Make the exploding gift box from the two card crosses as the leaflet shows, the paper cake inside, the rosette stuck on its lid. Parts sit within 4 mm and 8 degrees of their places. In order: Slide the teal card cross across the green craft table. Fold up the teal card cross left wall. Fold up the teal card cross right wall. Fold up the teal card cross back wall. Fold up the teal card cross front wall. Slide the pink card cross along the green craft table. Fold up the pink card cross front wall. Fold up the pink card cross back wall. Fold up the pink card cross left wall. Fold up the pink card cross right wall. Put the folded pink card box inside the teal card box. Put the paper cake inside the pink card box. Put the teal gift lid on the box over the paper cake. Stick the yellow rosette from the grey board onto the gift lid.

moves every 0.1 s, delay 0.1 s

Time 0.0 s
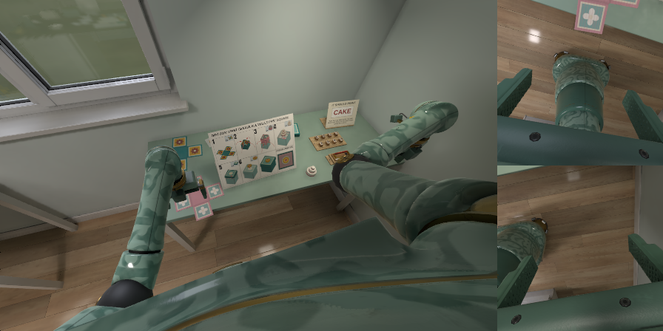C554 R620635352500600499595501531110e560589313 L447644321499600500595501532110e443606251 E482554

hold
R500500499
R502500497498498498500
R506500493495496496500
R509500489492494493500
R513499486490491491500
R517497483486488489500 L500499499
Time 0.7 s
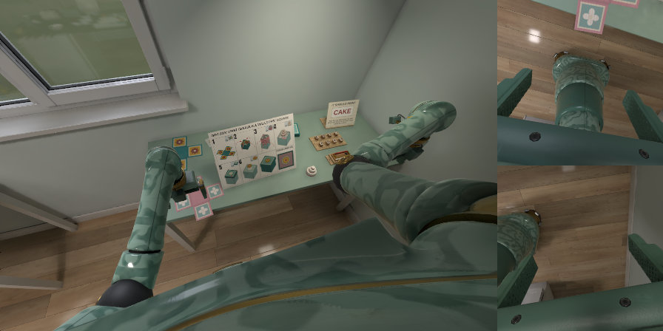C554 R623635349507599491593497538110e561590312 L447644321499600500595501532110e443606251 E482554

R522494479482486486500
R526490477478484484500
R529483476474481482500
R530476477470479480500
R530467481466477479500
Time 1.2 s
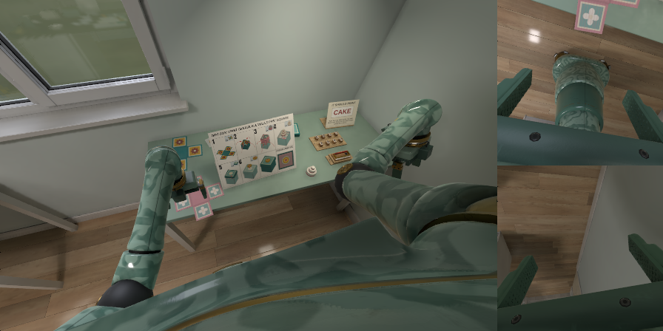C554 R636629338540584462575493565110e563594308 L447644321499600500595501532110e443606251 E482554

R529458487462476477500
R525449495457476476500
R517441505452476475500
R506435518447477473500
R491433532444479470500
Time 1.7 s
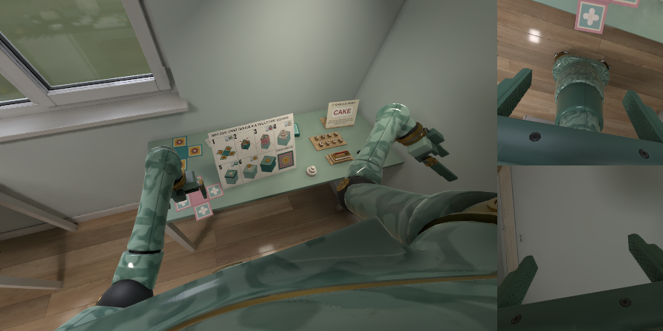C554 R648600337587510451542536583110e564599301 L447644321499600500595501532110e443606251 E482554

R473437545442482467500
R453446557439485463500
R431461566438488458500
R409482569440491452500
R389508566442493446500
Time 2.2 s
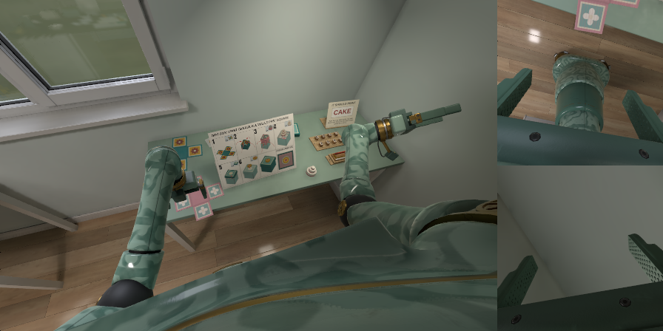C554 R625577363573432504562569537110e565604291 L447644321499600500595501532110e443606251 E482554

R373535556446494439500
R365553541454496429500
R366552524467501413500
R382547506485505399500
R398551489506506392500e554488486
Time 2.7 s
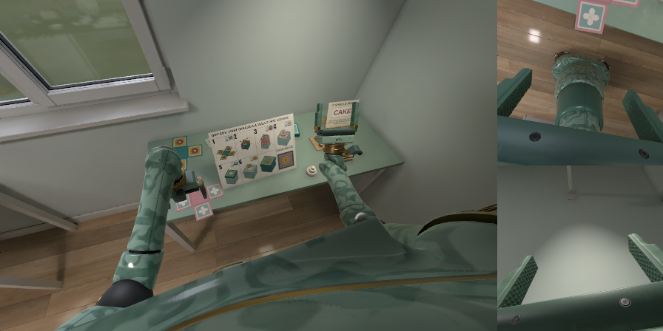C554 R559596386471434569594468508110e576607279 L447644321499600500595501532110e443606251 E482554

R398542474527497405500e543484502
R386516462541481432500
R381494452545469454500
R391492443546464465500
R412500436547463470500
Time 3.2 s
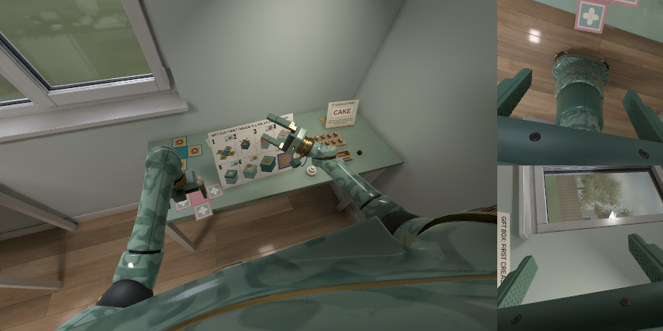C554 R502608368406488530499408461110e584600290 L447644321499600500595501532110e443606251 E482554

R434510434548463473500
R453519435549463476500
R471527441547463478500e494476535
R487533450545463480500e496474534
R501536459543463482500e496474531
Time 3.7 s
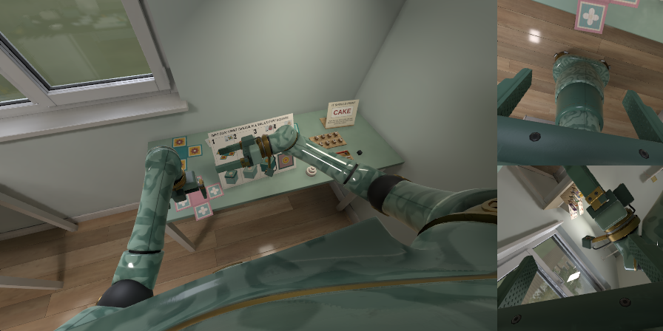C554 R474617336409532474516470406110e580590307 L447644321499600500595501532110e443606251 E482554

R513537469540464483500e496474527
R522536478537465484500e497474524
R528534488534466485500e497475522
R533530496531467485500e498476519
R536526502528469485500e498477517
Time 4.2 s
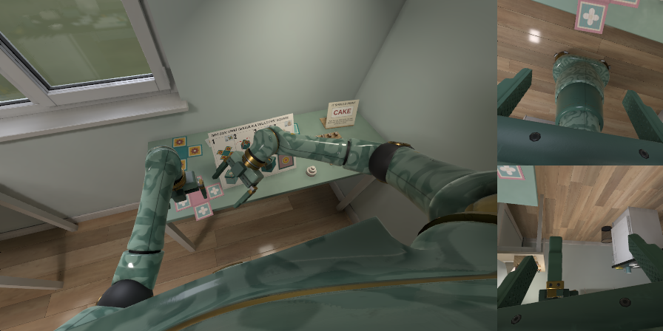C554 R483637324446577465570518431110e579577319 L447644321499600500595501532110e443606251 E482554

R537523507525471486500e499477515
R537518510521473487500
R535514512518475487500
R533511513516478488500
R530508514514481489500
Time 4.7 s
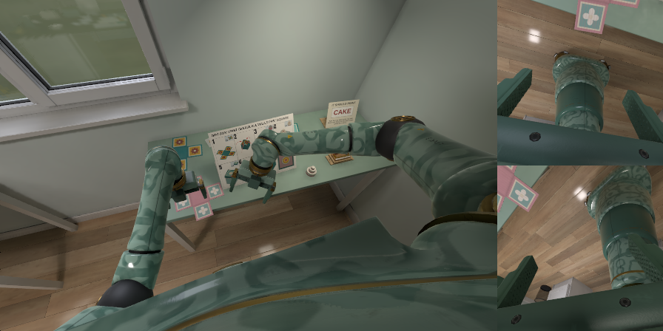C554 R502647329480596483597517482110e579568324 L447644321499600500595501532110e443606251 E482554

R527505513511484491500
R522503511509486492500
R518502509507489493500
R514501507506492494500e498490505
R509500505504494496500
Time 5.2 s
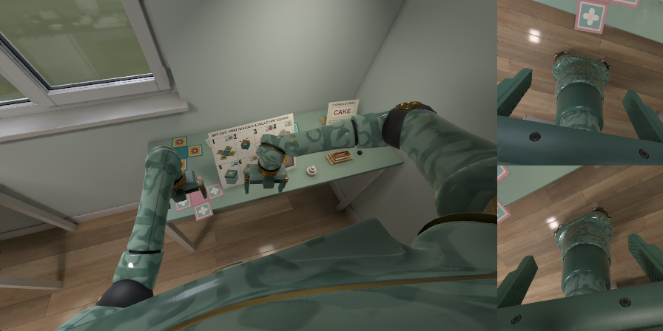C554 R515650335497600497599503510110e580562327 L447644321499600500595501532110e443606251 E482554

R505500503
hold
R500499500500500500500
hold
hold
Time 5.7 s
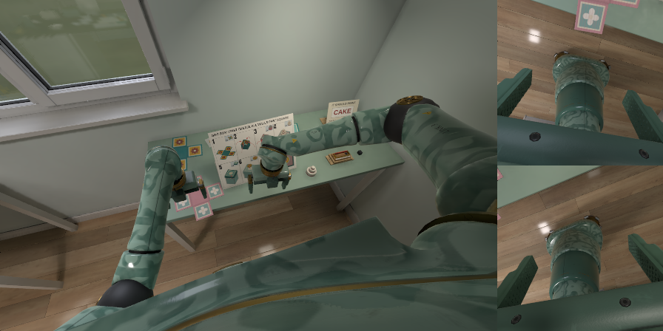C554 R516650336500600500599500514110e580561327 L447644321499600500595501532110e443606251 E482554

R500500499
hold
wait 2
R500500499 Le495499500
Le479498502
L500500500e463496505
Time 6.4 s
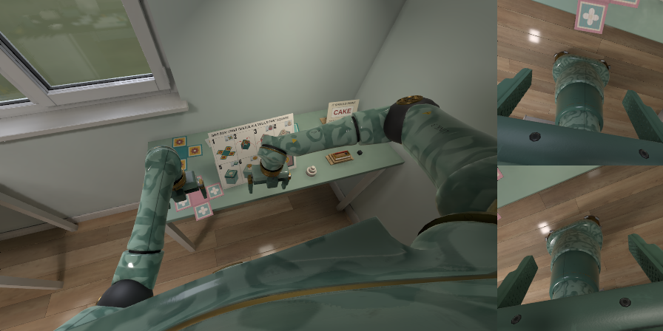C554 R516650336500600500599500514110e580561327 L447644321499600500595501532110e439606252 E482554

Le455492507
Le454487510
Le454482512
L501499499e456478514
L501499499e460474516
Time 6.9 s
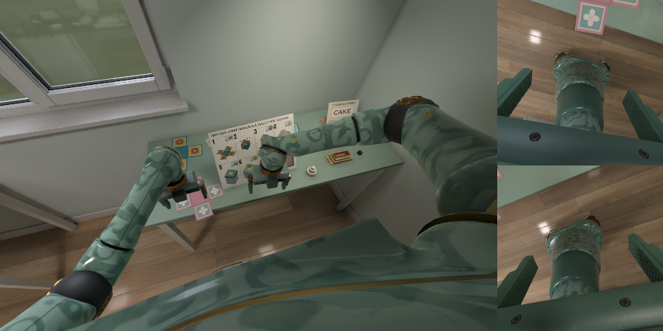C554 R517650336500600500599500514110e580561327 L447644322498600500595502532110e417598257 E482554

Le464471517
L500500499e468469518
Le473467519
Le477465520
Le482464520
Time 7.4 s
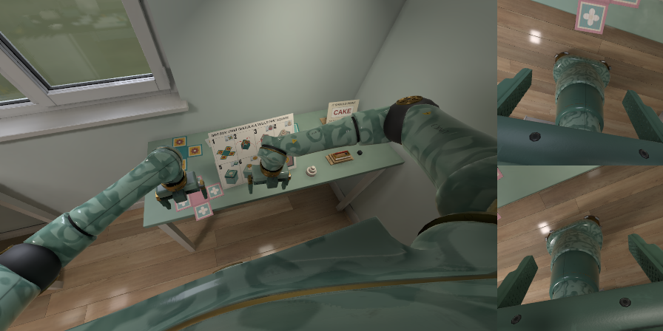C554 R517650336500600500599500514110e580561327 L447644321499600500595501532110e401582267 E482554

L500499499e486463520
L499499499e490462520
L500500499499501500500e494462520
Le499462521
L499499500e501468517
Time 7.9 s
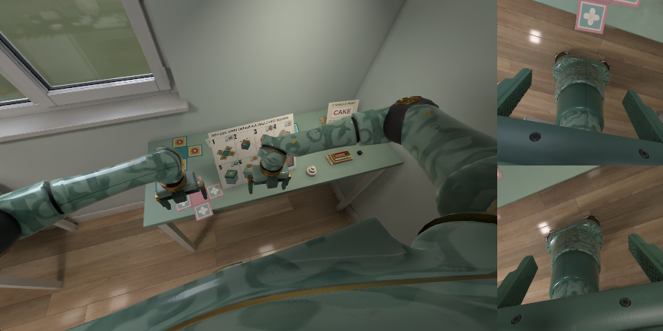C554 R517650336500600500599500514110e580561327 L447645321499600500595501531110e397563277 E482554

Le500482508
L500499499
hold
hold
hold
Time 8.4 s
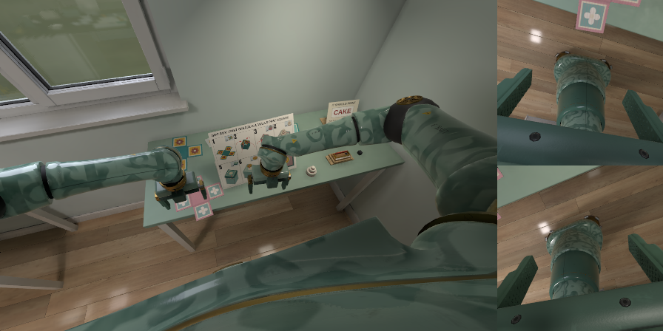C554 R516650336500600500599500514110e580561327 L447644321499600499595501531110e398558279 E482554

hold
R500499500
Re501501501 Le499501500
R500499499
Re502503501 Le497502500
Re502504501 L500498500e497503500
Re503505501 Le496504500
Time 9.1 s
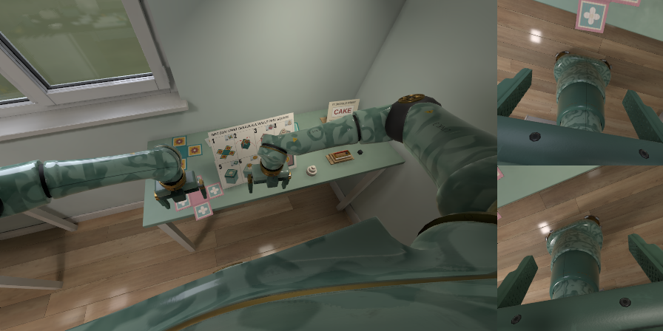C554 R516647336500600500599500514110e581560327 L447642321499600500595501531110e397557280 E482554

R500498500e503505502 Le496503501
Re503506502 Le496504501
Re503506502 Le496505501
Re503506502 Le496505501
Re503507502 Le496506501
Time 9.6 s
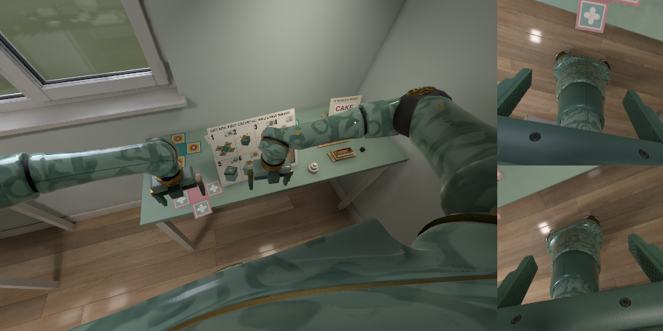C554 R517640336500600500599500514110e583556328 L447635321499600500595501531110e395553280 E482554

Re503508502 L500499499e496506501
Re503508502 Le496506501
Re503509502 Le496507501
Re503509502 Le496507501
Re503509502 Le496507501
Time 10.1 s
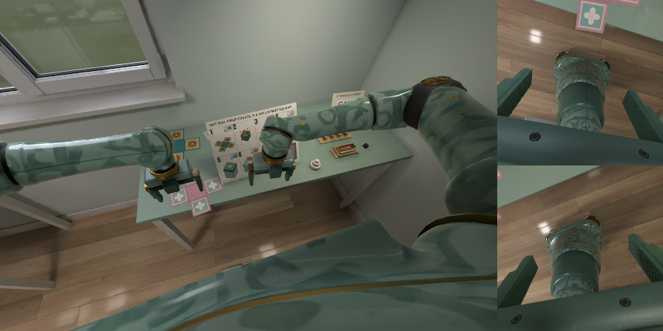C554 R517630335500600500599500514110e585551328 L447625320499600500595501531110e393546279 E482554

Re503509502 Le497506502
Re503510502 Le497506502
Re503509503 Le497507501
Re503510503 Le496507501
Re503511503 L499500500e496508501
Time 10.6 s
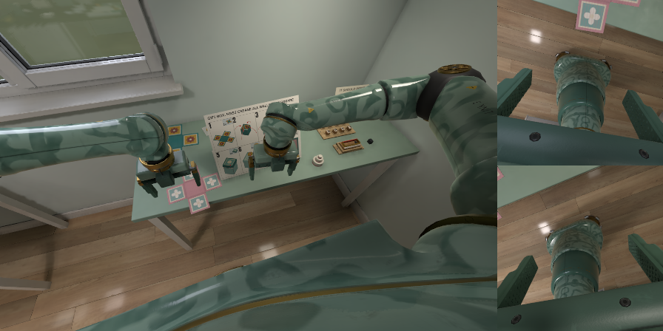C554 R517621334500600500599500514110e587546328 L448615319499600500595501531110e392541279 E482554

Re503512503 Le497508501
Re502511503 Le497508501
Re502511503 Le497508502
R501500499e502512503 Le498508502
Re502512503 Le498508501
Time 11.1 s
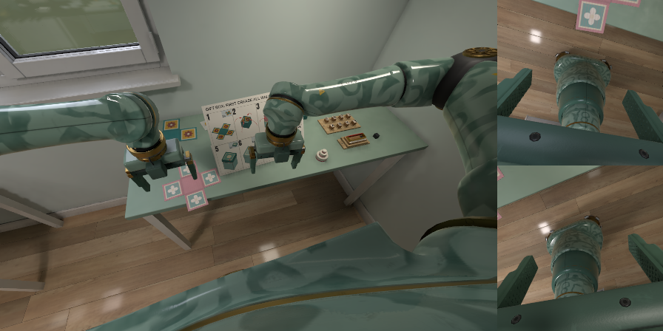C554 R518608332500600500599500514110e589540328 L448603317499600500595501531110e390533278 E482554

Re501512503 Le498508501
Re501512503 Le498508501
Re501512503 Le498508501
Re500512503 Le498508501
Re500512503 Le498507501
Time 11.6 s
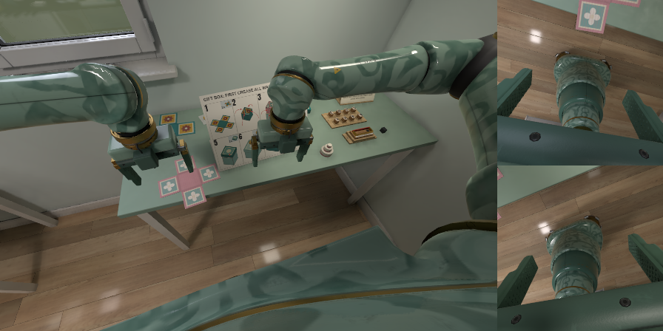C554 R519596329500600500599500514110e591534326 L449591315499600500595501531110e390524276 E482554

Re500512503 L500500499e499507501
Re500511503 Le499508501
Re499511503 Le499507501
Re499510503 L500500500e499507501
Re499510503 Le499507501
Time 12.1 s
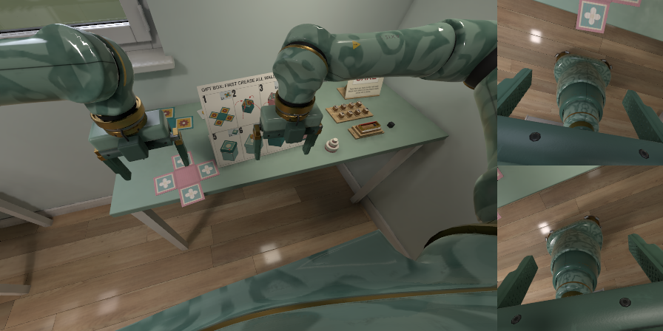C554 R520584326500600500599500514110e592528325 L450579311499600500595501531110e390517273 E482554

Re499510503 Le500507501
R500501499e499511504 Le500507501
Re499510503 L500501499e500507501
Re499508503 Le500506502
Re499506502 Le500504501
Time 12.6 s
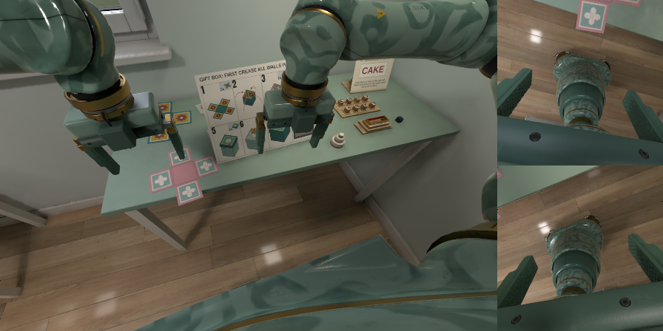C554 R521575323500600500599500514110e593524323 L451570308499600500595501531110e391510270 E482554

Re499506502 Le500504501
Re499505502 Le500504501
L499501500
Re499503501 Le500502500
R500500500
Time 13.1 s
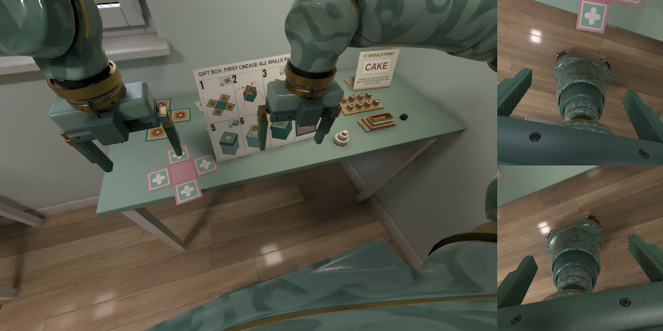C554 R521571321500600500599500514110e594521322 L451565307499600500595501531110e391508268 E482554

hold
R500500500
hold
hold
hold
L485513509500506500500
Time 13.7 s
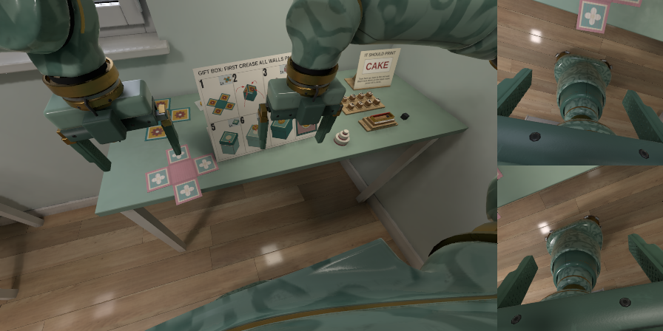C554 R521571321500600500599500514110e594521322 L451565306499600500595501531110e391507268 E482554

L470526519500511500500
L461532524500514500500
L460532524500515500500
L462532523500515500500
L462532523501514500500
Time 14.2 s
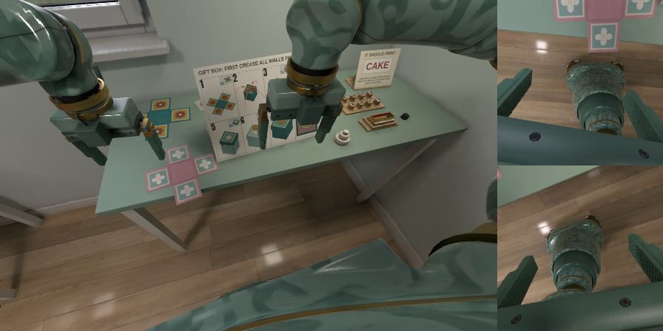C554 R521571321500600500599500514110e594521322 L433580318500600499600500508110e384524266 E482554

L461531523501514500500
L461531523501515500500
L461532524501515500500
L462532524501515501500
L462532524501514501500
